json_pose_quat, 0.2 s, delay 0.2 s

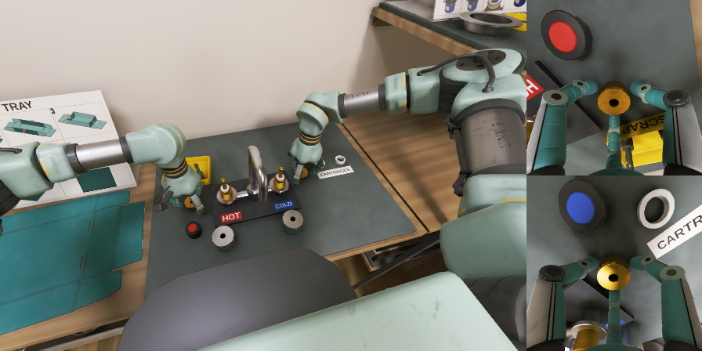R 501 -255 911, 0 1 -100, -94 -34 0, 54, tips 0 -35 147, 30 17 147, -30 18 146. L 474 106 912, 0 0 -100, 0 100 0, 54, tips 0 34 146, 30 -17 147, -30 -17 146. Base. Head -14 51. Camera 101 -20 1447, 61 -16 -78, -25 -97 0
{"right": {"position": [0.501, -0.255, 0.911], "rotation": [0.004, -0.819, 0.574, 0.004], "gripper": 0.054, "thumb": [0.000, -0.035, 0.147], "index": [0.030, 0.017, 0.147], "middle": [-0.030, 0.018, 0.146]}, "left": {"position": [0.474, 0.106, 0.912], "rotation": [0.001, -0.001, -1.000, -0.002], "gripper": 0.054, "thumb": [0.000, 0.034, 0.146], "index": [0.030, -0.017, 0.147], "middle": [-0.030, -0.017, 0.146]}, "base": [0.000, 0.000, 0.000], "head": [-0.251, 0.884]}

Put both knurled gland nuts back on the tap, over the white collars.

{"right": {"gripper": 0.029, "thumb": [0.000, -0.027, 0.147], "index": [0.022, 0.012, 0.147], "middle": [-0.024, 0.013, 0.146]}, "left": {"gripper": 0.040, "thumb": [0.000, 0.027, 0.146], "index": [0.022, -0.013, 0.147], "middle": [-0.024, -0.014, 0.146]}, "head": [-0.249, 0.883]}
